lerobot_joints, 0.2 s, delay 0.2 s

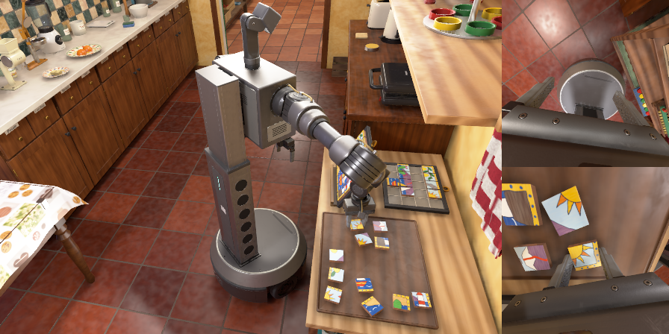R joints 75 104 -122 128 -49 -23 45, 154 -529 746, 0 0 -100, -85 52 1, 49. L joints -9 5 -31 116 -2 -105 33, 294 116 643, 0 0 -100, 0 -100 0, 110. Torso joints 693. Base. Camera -652 -1136 1826, 39 68 -63, 83 -55 -7
{"right_j1.pos": 75.2, "right_j2.pos": 104.0, "right_j3.pos": -122.1, "right_j4.pos": 128.1, "right_j5.pos": -48.7, "right_j6.pos": -23.1, "right_j7.pos": 45.3, "right_grip.pos": 45, "left_j1.pos": -9.4, "left_j2.pos": 5.3, "left_j3.pos": -31.3, "left_j4.pos": 115.9, "left_j5.pos": -1.6, "left_j6.pos": -105.1, "left_j7.pos": 33.2, "left_grip.pos": 100, "t1.pos": 693.0, "forward.pos": 0.0, "left.pos": 0.0, "turn_left.pos": 0.0}

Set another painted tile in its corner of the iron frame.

{"right_j1.pos": 75.8, "right_j2.pos": 105.7, "right_j3.pos": -111.0, "right_j4.pos": 127.4, "right_j5.pos": -59.3, "right_j6.pos": -16.6, "right_j7.pos": 38.8, "right_grip.pos": 41, "left_j1.pos": -9.3, "left_j2.pos": 5.2, "left_j3.pos": -31.2, "left_j4.pos": 115.8, "left_j5.pos": -1.6, "left_j6.pos": -105.2, "left_j7.pos": 33.1, "left_grip.pos": 100, "t1.pos": 693.0, "forward.pos": 0.1, "left.pos": 0.0, "turn_left.pos": 0.0}
